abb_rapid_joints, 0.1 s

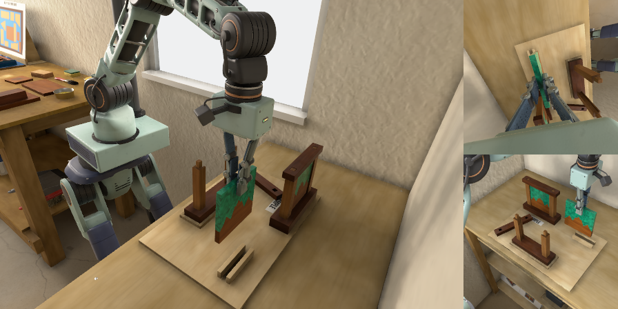R joints -15 33 -29 74 15 77 70, 590 -33 218, 0 0 -100, -99 -11 0, 11. Torso joints 362. Camera 890 -409 565, -56 66 -51, 74 67 5
MoveAbsJ [-14.6,32.7,-28.6,73.7,15.4,77.0,70.4], vmax, fine, tool0;
g_MoveTo 11.4;
Set_torso [362.0];

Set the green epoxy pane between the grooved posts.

MoveAbsJ [-19.0,26.1,-29.3,78.1,12.6,79.4,73.6], vmax, fine, tool0;
g_MoveTo 0.5;
